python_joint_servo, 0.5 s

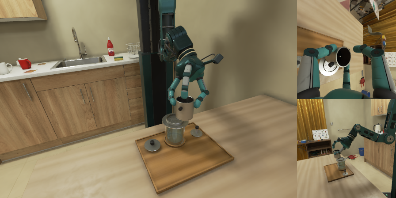R joints 17 2 116 22 -78 67, 535 -140 197, 65 -50 -57, -30 -86 41, 54, tips 0 -38 152, 25 15 150, -34 19 152. Torso joints 771. Base. Camera 861 -341 393, -86 23 -45, 29 95 -6
arm.servo_j([0.294, 0.039, 2.023, 0.383, -1.358, 1.170])
arm.gripper.move(0.054)
arm.move_thumb(0.000, -0.038, 0.152)
arm.move_index(0.025, 0.015, 0.150)
arm.move_middle(-0.034, 0.019, 0.152)
torso.move(0.771)
base.move(0.000, 0.000, 0.000)

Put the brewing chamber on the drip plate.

arm.servo_j([0.488, -0.025, 2.033, 0.595, -1.470, 0.846])
arm.gripper.move(0.040)
arm.move_thumb(0.000, -0.031, 0.150)
arm.move_index(0.025, 0.014, 0.150)
arm.move_middle(-0.025, 0.015, 0.150)
